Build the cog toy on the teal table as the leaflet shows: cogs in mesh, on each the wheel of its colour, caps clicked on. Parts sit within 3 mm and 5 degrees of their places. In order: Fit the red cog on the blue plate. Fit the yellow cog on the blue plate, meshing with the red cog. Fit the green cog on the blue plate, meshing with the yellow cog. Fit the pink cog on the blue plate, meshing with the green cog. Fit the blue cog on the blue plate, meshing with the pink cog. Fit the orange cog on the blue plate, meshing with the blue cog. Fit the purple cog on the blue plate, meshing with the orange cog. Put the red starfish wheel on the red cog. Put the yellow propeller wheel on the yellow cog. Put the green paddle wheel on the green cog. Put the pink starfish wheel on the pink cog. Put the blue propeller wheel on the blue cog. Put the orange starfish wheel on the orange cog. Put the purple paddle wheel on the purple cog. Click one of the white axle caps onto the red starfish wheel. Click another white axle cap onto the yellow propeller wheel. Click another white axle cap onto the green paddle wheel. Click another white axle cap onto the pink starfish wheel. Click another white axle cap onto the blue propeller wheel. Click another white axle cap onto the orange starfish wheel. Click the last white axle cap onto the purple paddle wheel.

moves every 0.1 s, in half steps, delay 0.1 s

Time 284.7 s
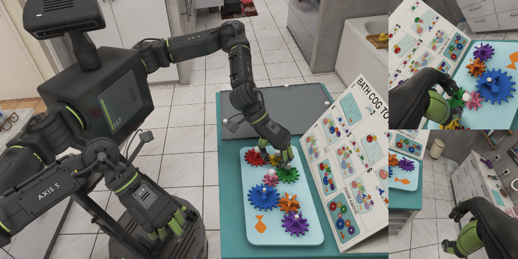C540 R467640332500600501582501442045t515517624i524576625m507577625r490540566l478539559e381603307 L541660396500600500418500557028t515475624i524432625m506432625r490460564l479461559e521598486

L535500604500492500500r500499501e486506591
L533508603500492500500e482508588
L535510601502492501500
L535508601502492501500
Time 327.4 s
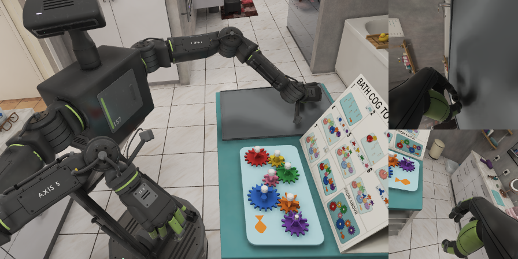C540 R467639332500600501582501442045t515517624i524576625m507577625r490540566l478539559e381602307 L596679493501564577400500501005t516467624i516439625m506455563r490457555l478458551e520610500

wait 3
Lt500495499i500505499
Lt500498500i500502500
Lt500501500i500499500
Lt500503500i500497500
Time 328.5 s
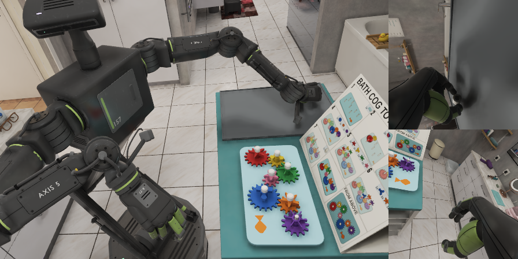C540 R467639332500600501582501442045t515517624i524576625m507577625r490540566l478539559e381602307 L596679493501564577400500501012t515472624i516434625m506455563r490457555l478458551e520610500

Li500498500m500502508r500502504l500502504
Lm500500507r500501506l501502504
Lm500499504r500501505l500501504
Lm500500502
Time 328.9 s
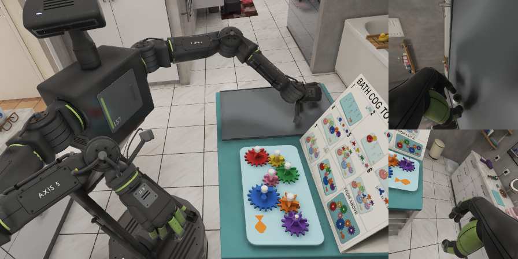C540 R467639332500600501582501442045t515517624i524576625m507577625r490540566l478539559e381602307 L596679493501564577400500501015t515474624i516431626m506457571r490459561l478461555e520610500

Lm500500502l500500503
L497498500497500500500r500500501
L497496500492500501500r500500501
L498494503484500500500
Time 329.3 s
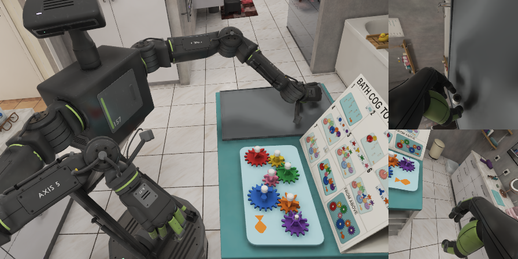C540 R467639332500600501582501442045t515517624i524576625m507577625r490540566l478539559e381602307 L596679493501565576400500501016t515475624i516431626m506457574r490460565l478461559e520610500

L498494506477500500500
L498494509469500501500
L498492509463500501500
L498492509462500500500
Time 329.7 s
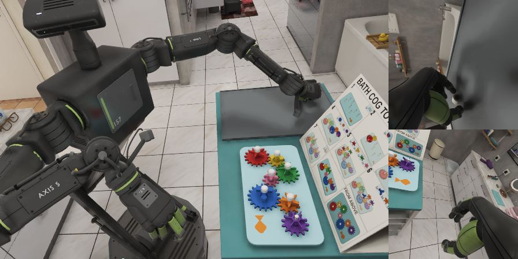C540 R467639332500600501582501442045t515517624i524576625m507577625r490540566l478539559e381602307 L596679493501577564400500501016t515475624i516431626m506457574r490460566l478461560e518608507

L499494507462500500500
L499496507460500502500
L498496509460500502500e481496544
L498496509460500502500
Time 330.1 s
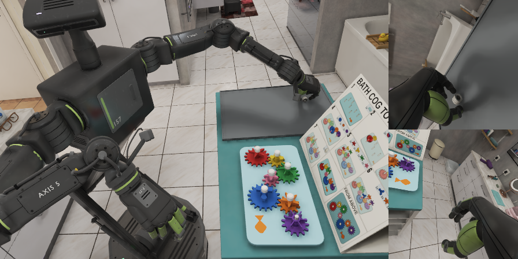C540 R467639333500600501582501442045t515517624i524576625m507577625r490540566l478539559e381602307 L597679494500592540400500501016t515475624i516431626m506457574r490460566l478461560e513608518

L497496508460500502500
L495498509460500502500
L498496509462500500500
L498496509462500500500
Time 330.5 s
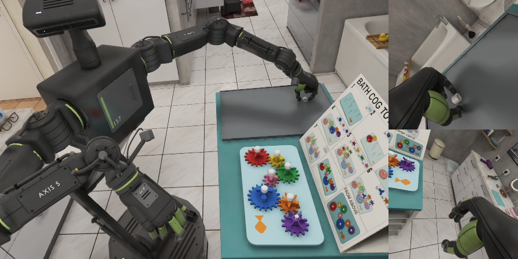C540 R467639333500600501582501442045t515517624i524576625m507577625r490540566l478539559e381602307 L596679494499599511400499502016t515475624i516431626m506457574r490460566l478461560e508608526

L498498509460500502500
L498498509460500502500
L498500509460500502500
L497500508462500500500
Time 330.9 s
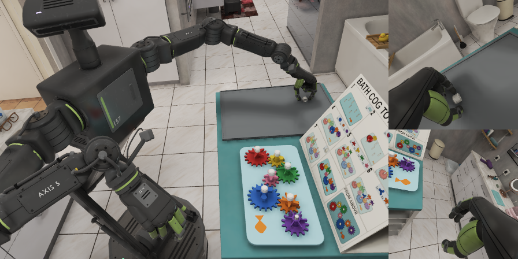C540 R467639333500600501582501442045t515517624i524576625m507577625r490540566l478539559e381602307 L596679495499598482400499502016t515475624i516431626m506457574r490460566l478461560e504610532

L498500506462498500500
L498500506462498503500
L498500506462500503500
L496500505466500501500i499500500
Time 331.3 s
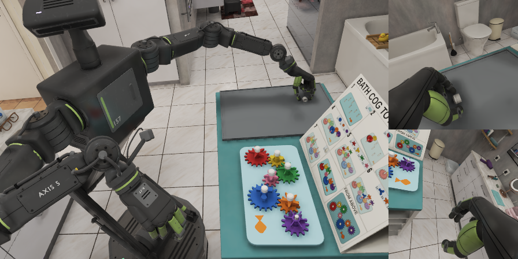C540 R467639333500600501582501442045t515517624i524576625m507577625r490540566l478539559e381602307 L596679496499589455400499501016t515475624i516431626m506457574r490460566l478461560e502615534

L498500503472500500500
L498500503480500499500
L497498500488500499500
hold
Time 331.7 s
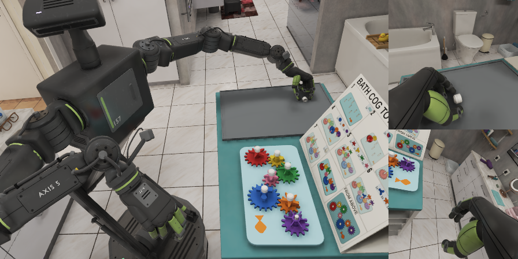C540 R467639333500600501582501442045t515517624i524576625m507577625r490540566l478539559e381602307 L596679496499578438400500502016t515475624i515431626m506457574r490460566l478461560e501620534

hold
L498498499
hold
L497498498499500502500
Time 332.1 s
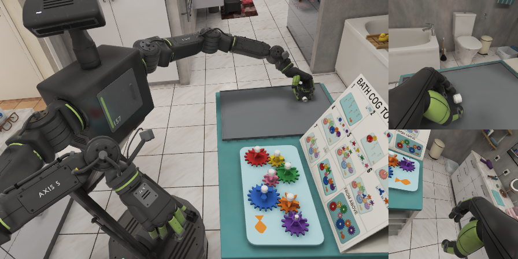C540 R467639333500600501582501442045t515517624i524576625m507577625r490540566l478539559e381602307 L596679496499577436400500502016t515475624i515431626m506457574r490460566l478461560e501621534

L499498494
hold
L500498497
L498498499
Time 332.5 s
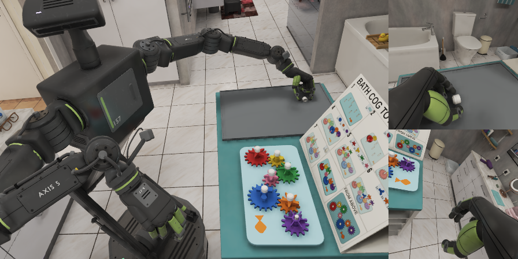C540 R467639333500600501582501442045t515517624i524576625m507577625r490540566l478539559e381602307 L597679495498576436400499502016t515475624i515431625m506457574r490460566l478461560e501621534

hold
hold
Lt500497501i500505500
hold
Lt500496500i500506500
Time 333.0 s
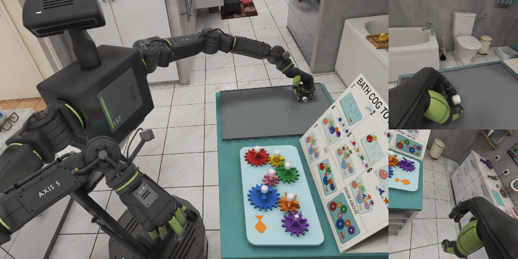C540 R467639333500600501582501442045t515517624i524576625m507577625r490540566l478539559e381602307 L597679495498577436400499502014t515474624i515433626m506457574r490460566l478461560e502621533

Lt500494500i501505500
Lt500494498i501506498l501500499
Lt500490497i501510497m500500497r500500497l501499498
Ll501500497
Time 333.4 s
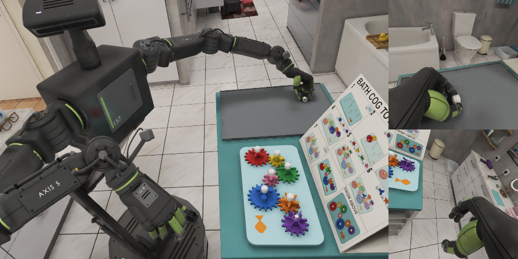C540 R467639333500600501582501442045t515517624i524576625m507577625r490540566l478539559e381602307 L597679495498577436400499502006t516469624i516439625m506457574r490460566l479461559e502621533

Lm500500497r500500497l501500497
L498494499503500500500m500500497r500500497l501500497
L498492499506500499500m500500497r500500497
L497488498510500497500m500500497r500500497l500500498
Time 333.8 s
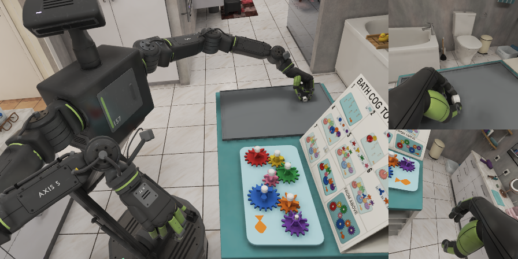C540 R467639333500600501582501442045t515517624i524576625m507577625r490540566l478539559e381602307 L597679495498577437400499502005t515468624i515439625m506456570r490460561l480461555e502621534

L497484495517500498500m500500497r500500497l500500498
L497480495524500499500
L497482495531500499500m500500497r500499498l500499498
L498484493534500499500
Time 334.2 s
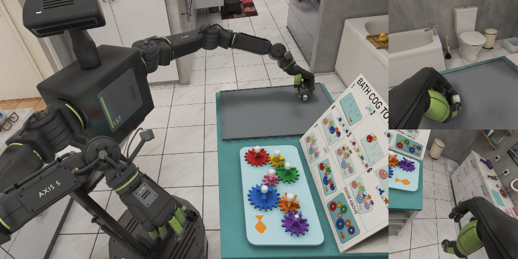C540 R467639333500600501582501442045t515517624i524576625m507577625r490540566l478539559e381602307 L597676495499586448400500502005t515468624i515439625m507456566r490460558l479461553e501617535

L499488492537502499500t501492498i501509497m500500497
L498492493537502499500t501493499i501508498m500499498r499499499l500499499
L498492493537500499500
L498492493537500499500r500499499l500499499
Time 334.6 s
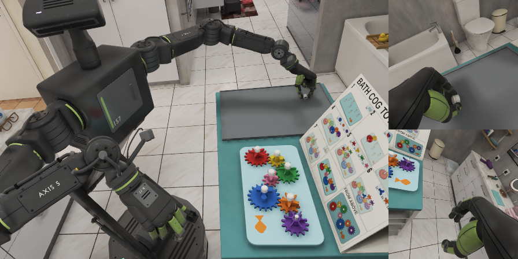C540 R467639333500600501582501442045t515517624i524576625m507577625r490540566l478539559e381602307 L597675494499596473400499502006t515468624i515439625m507456563r490459557l479459552e503612534

L498494493537500499500t501493498r500499499
L498496493537500499500t501494498i501506498e519484476
L498496493537500499500t501495498i501505498m500500501r500499500l500500501
L499496492537500499500t500495499m500500502r500500501
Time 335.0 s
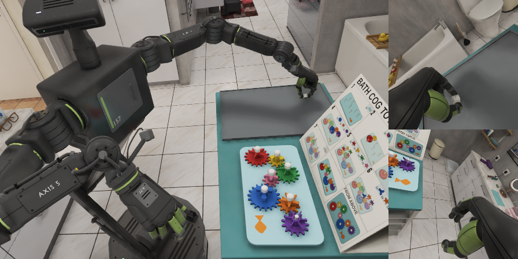C540 R467639333500600501582501442045t515517624i524576625m507577625r490540566l478539559e381602307 L597675494499600500400499502006t516468624i515439625m507455563r490458556l478459551e506608530

L498498493537500499500r500500502
L498498493537500499500t500493498i501508498r500500501
L497500495537500499500t501492498m500500499r500499499
Re502500501 L498500493537502499500l500500499e522492459
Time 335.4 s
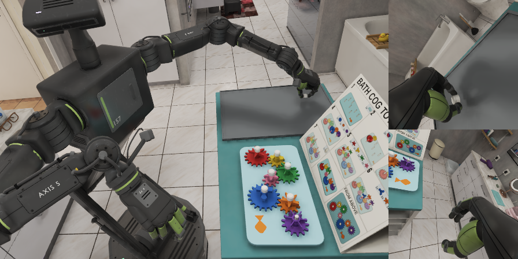C540 R467639333500600501582501442045t515517624i524576625m507577625r490540566l478539559e381602307 L597675494500596527400499501006t515468624i516439625m507455565r490458558l478459552e510607524

L498500493537500499500
L499498494537500499500
L498500493537500499500
L498502493537500499500
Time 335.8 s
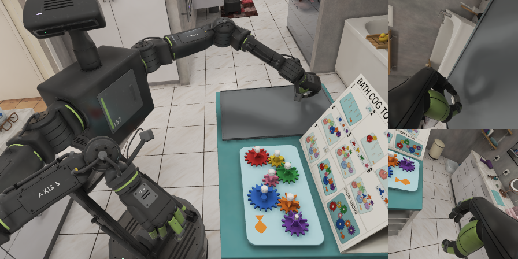C540 R467639332500600501582501442045t515517624i524576625m507577625r490540566l478539559e381602307 L597675493500585552400499501005t516468624i516439625m507455563r490457556l478459551e515606515

L498504496537500499500
L498504496532500498500t500494498i501507498
L498506496527500498500
L497508498518500499500
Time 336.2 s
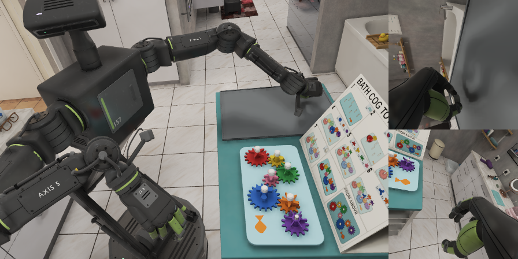C540 R467639332500600501582501442045t515517624i524576625m507577625r490540566l478539559e381602307 L597676493501570572400500501006t516468624i516439625m507455563r490457556l478459551e518608505

L497514500510500500500i501508498
L497514500t500493498
L499510502
L499504502
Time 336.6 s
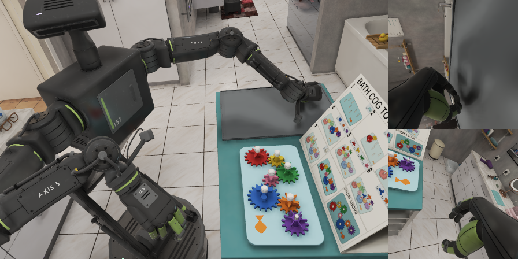C540 R467639332500600501582501442045t515517624i524576625m507577625r490540566l478539559e381602307 L596679493500565576400500501006t515468624i515439625m507455563r490457556l478459551e519611500

L497502500m500500499
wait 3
Lt501497499i501504499
Lt500501500i500501500
Lt500502500i500498500
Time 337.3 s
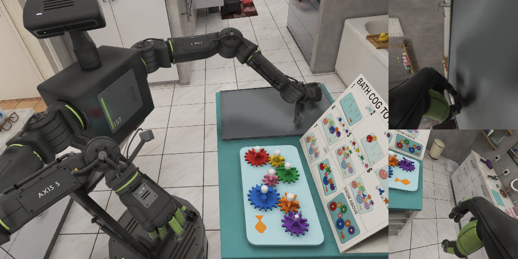C540 R467639332500600501582501442045t515517624i524576625m507577625r490540566l478539559e381602307 L596679493500565576400500501006t515468624i516439625m507455562r490457556l478459551e519611500

Lt500504500i500496500
Lt500510500i500488500m500500502r500501502l500500501
Lt500511500i499488500m500500504r500502504l501503503
Lm500501506l501502505
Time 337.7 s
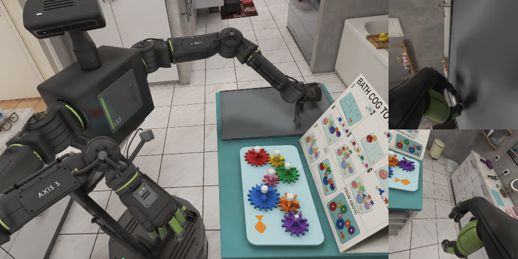C540 R467639332500600501582501442045t515517624i524576625m507577625r490540566l478539559e381602307 L596679493500565576400500501014t515473624i516434626m507455563r490457557l478459551e519611500

Lm499500506r500503504l501501503
Li500499500m499500506r500502504l500500502
Lm500500505l500500502
Lm500500502r500500502
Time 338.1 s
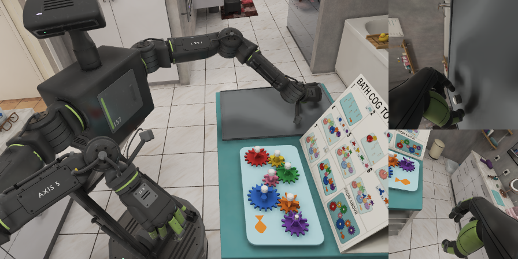C540 R467639332500600501582501442045t515517624i524576625m507577625r490540566l478539559e381602307 L596679493500565576400500501026t515481624i515425626m506456570r490461562l479461556e519611500

Lm500500502r500500502l501500502
L500492500
L500484500r500499501l500500502
L499474502496500499500r500499501e499480507
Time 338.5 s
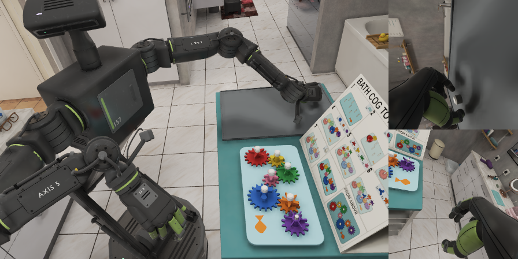C540 R467639332500600501582501442045t515517624i524576625m507577625r490540566l478539559e381602307 L597679493501565576400500501026t515482624i515425626m506456574r490461565l479461558e519611500

L498466503490500500500l500500501
L498468506479500501500
L498478506470500502500
L498486506466500501500
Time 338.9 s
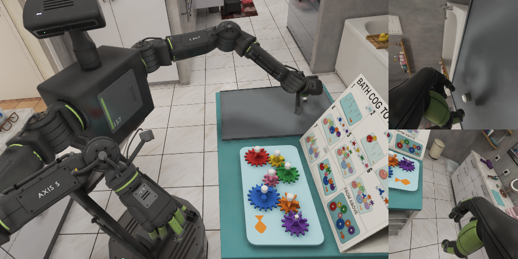C540 R467639332500600501582501442045t515517624i524576625m507577625r490540566l478539559e381602307 L597673493501573569400500501026t515482624i515425626m506456574r490460566l479461559e518607505

L498490506463500501500
L499492507463500501500
L499494507463500501500
L497494508463500501500
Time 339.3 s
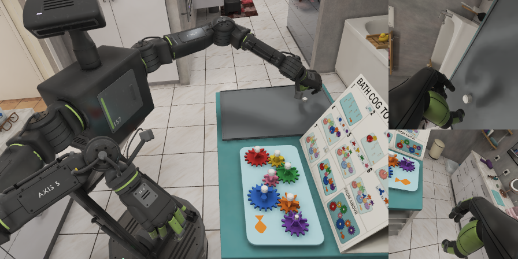C540 R467639333500600501582501442045t515517624i524576625m507577625r490540566l478539559e381602307 L597672493500588547400499502026t515482624i515425626m506456574r490460566l479461559e515605515

L497494508462500500500
L497496508462500500500
L498498506463500501500
L499496507468500502500
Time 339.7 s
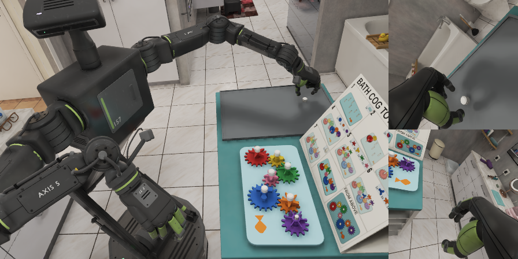C540 R467639333500600501582501442045t515517624i524576625m507577625r490540566l478539559e381602307 L596672494500598521400500502026t515482624i515425626m506456574r490460566l479461559e510606524

L499496507472500500500
L499496504479500501500
L498496503487500500500
L497496500493500499500
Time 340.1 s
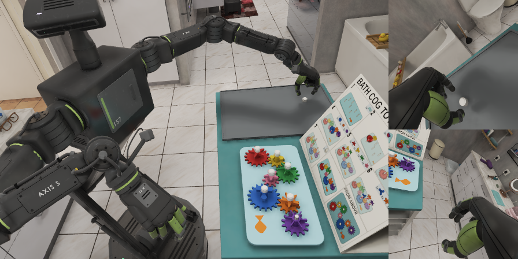C540 R467639333500600501582501442045t515517624i524576625m507577625r490540566l478539559e381602307 L597671494499600502400499502026t515482624i515425626m506456574r490460566l479461559e507607529

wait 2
L497498500
hold
Lt500500501i500499500m500500501
Lt500507502i501491502m499499511
Lt500518502i502481501m499487534
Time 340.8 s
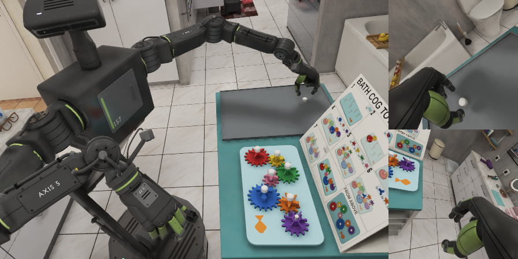C540 R467639333500600501582501442045t515517624i524576625m507577625r490540566l478539559e381602307 L597672494500600500400500502026t515482624i515425626m506456574r490460566l479461559e506608530

Lt500525499i505476499m498457547
Lt500522497i507481497m500443537
Li505489497m501458515
Li504496498m502475501
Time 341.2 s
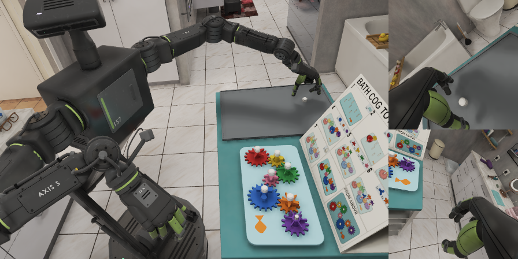C540 R467639333500600501582501442045t515517624i524576625m507577625r490540566l478539559e381602307 L597672494500600500400500502083t515506625i520398626m505418624r490460566l479461559e506608530

Lm501490499
hold
Lt500501500
Lt500496501i500499500m500503500
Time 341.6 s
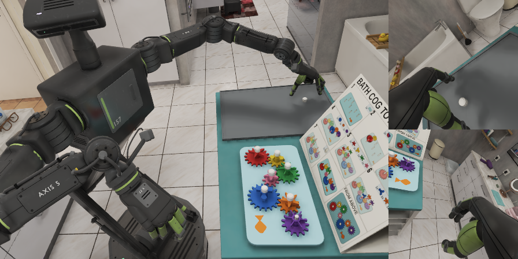C540 R467639333500600501582501442045t515517624i524576625m507577625r490540566l478539559e381602307 L597672494500600500400500502096t515512623i524399626m506394625r490460566l479461559e506608530

L497498500500498500500t500484501i500509500m500512500
L496498499500496500500t500487501m500512500
L494502498500494500500t500489500i500509499m500512500e501494498
Re503506500 L493504499500492500500i500508499m500512500e503496500
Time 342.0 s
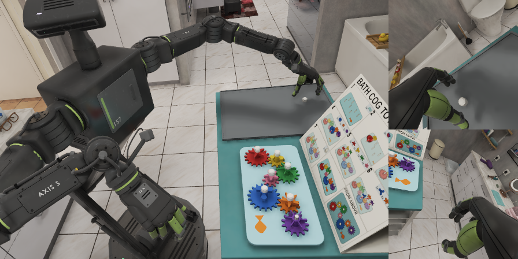C540 R467639333500600501582501442045t515517624i524576625m507577625r490540566l478539559e381602307 L596672494499600500400499500077t515498627i523408626m506405625r490460566l479461559e506608530

L494506498498492499500t500496498i500510499m500511500e501500498
L496508499t500496500i500505500m500505500e501504498
L497504500t500494500i500504500m500503500e502500497
Lt500495500
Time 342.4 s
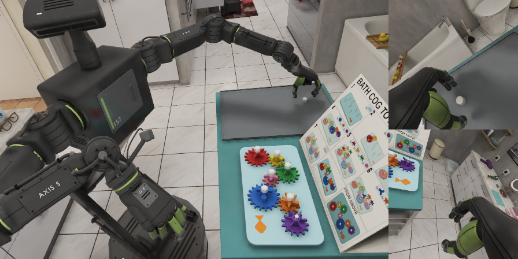C540 R467639333500600501582501442045t515517624i524576625m507577625r490540566l478539559e381603307 L596674494500600499400500496061t515493624i523417625m506417625r490460566l479461559e506607530

Lt500499500i500501500
Lt500493500i500504500m500504499r500500499l500500499
Lt500498500i500501500m500501500r499500500l501500500
L497506500i500501500m500501500
